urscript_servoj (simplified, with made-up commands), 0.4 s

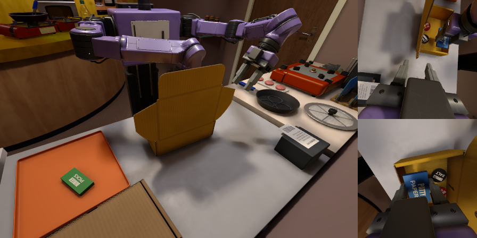R joints 92 17 86 84 -55 -105 11, 511 -4 103, 0 0 -100, 100 -1 0, 57. L joints 91 31 103 58 -34 -108 -25, 633 142 222, -3 -51 -86, -100 0 3, 45. Torso joints 706. Base. Camera 981 -323 467, -68 40 -62, 49 87 4
right: servoj([1.6034, 0.2948, 1.5035, 1.4743, -0.9559, -1.8346, 0.1988])
right: rq_move(99)
left: servoj([1.5903, 0.5365, 1.8053, 1.0179, -0.5942, -1.8875, -0.4373])
left: rq_move(134)
set_torso([0.706])
set_base([0.000, 0.000, 0.0000])

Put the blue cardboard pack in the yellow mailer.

right: servoj([1.4502, 0.2565, 1.4654, 1.4071, -1.1464, -1.6993, 0.1238])
right: rq_move(110)
left: servoj([1.5941, 0.5390, 1.7962, 1.0200, -0.5895, -1.8814, -0.4417])
